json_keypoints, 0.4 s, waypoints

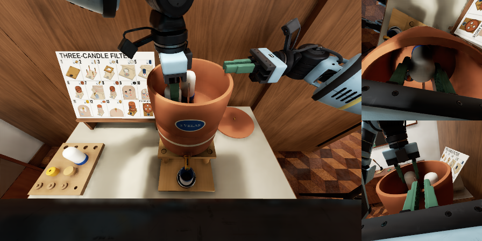R 511 -136 387, -2 100 -5, 100 2 0, 12. L 451 23 338, 1 1 -100, 98 21 1, 47. Base. Head 0 51. Camera 175 0 557, 63 0 -78, 0 -100 0
{"right": {"points": [513.4, -255.6, 393.7, 494.8, -136.2, 387.4, 526.3, -135.4, 387.5]}, "left": {"points": [449.8, 22.0, 458.2, 483.5, 29.8, 338.4, 417.5, 15.6, 338.0]}, "base": [0.0, 0.0, 0.000], "head": [0.002, 0.888]}

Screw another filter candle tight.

{"right": {"points": [513.9, -255.5, 391.1, 495.2, -136.1, 383.6, 526.7, -135.4, 383.6]}, "left": {"points": [450.8, 21.9, 458.1, 476.4, 4.4, 338.1, 425.2, 40.3, 338.2]}, "base": [-0.1, 0.0, 0.000]}
